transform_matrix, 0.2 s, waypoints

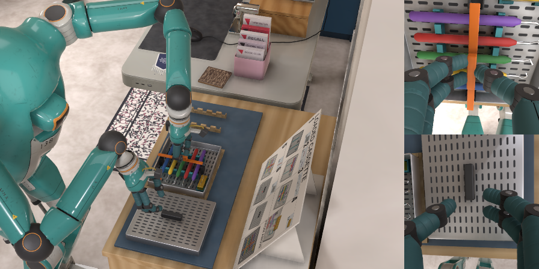R 497 -88 848, 40 14 -90, 6 -99 -13, 31, tips 0 -27 146, 12 21 147, -12 21 147. L 483 136 805, -1 4 -100, 4 -100 -4, 4, tips 0 11 145, 12 -10 146, -12 -10 147. Base. Camera 968 -1088 2110, -24 69 -68, 95 32 0
right matrix: 0.914 0.059 0.402 0.497 0.003 -0.990 0.139 -0.088 0.407 -0.126 -0.905 0.848; gripper: 0.031; thumb: 0.000 -0.027 0.146; index: 0.012 0.021 0.147; middle: -0.012 0.021 0.147
left matrix: 0.999 0.042 -0.009 0.483 0.043 -0.998 0.039 0.136 -0.007 -0.039 -0.999 0.805; gripper: 0.004; thumb: 0.000 0.011 0.145; index: 0.012 -0.010 0.146; middle: -0.012 -0.010 0.147
base: 0.000 0.000 0.000

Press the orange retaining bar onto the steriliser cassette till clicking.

right matrix: 0.913 0.061 0.403 0.497 0.004 -0.990 0.141 -0.088 0.407 -0.127 -0.905 0.848; gripper: 0.025; thumb: 0.000 -0.024 0.146; index: 0.012 0.020 0.147; middle: -0.012 0.020 0.147
left matrix: 0.999 0.041 -0.010 0.483 0.041 -0.998 0.037 0.136 -0.008 -0.038 -0.999 0.805; gripper: 0.000; thumb: 0.000 -0.014 0.130; index: 0.012 0.007 0.137; middle: -0.012 0.011 0.136
